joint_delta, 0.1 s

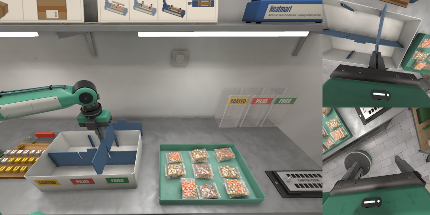R joints 61 107 -39 132 108 -94 29, 338 -470 1129, 15 -1 -99, 0 -100 1, 110. L joints 125 77 -122 125 97 -88 64, 437 386 1021, 0 0 -100, 32 -95 0, 3. Torso joints 630. Base. Head 17 34. Camera 137 26 1439, 79 24 -57, 29 -96 0

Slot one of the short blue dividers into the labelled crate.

R500499500500500500500500 L467501489503470532503497 B500500500 E499500
